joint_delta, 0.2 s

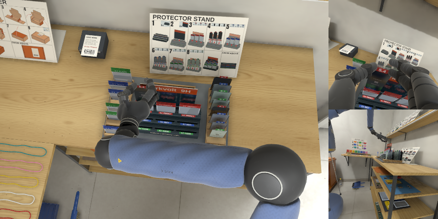R joints 129 9 -125 106 -73 -33 -87, 933 -28 1187, 88 -22 -42, -11 -96 27, 29, tips 0 -27 176, 15 24 177, -15 25 178. Torso joints 643. Base. Camera 447 -66 2200, 36 -3 -93, -10 -100 0

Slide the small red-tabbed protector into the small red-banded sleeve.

R496500498500502495500497t500502499i500500500m500498499 B500500500
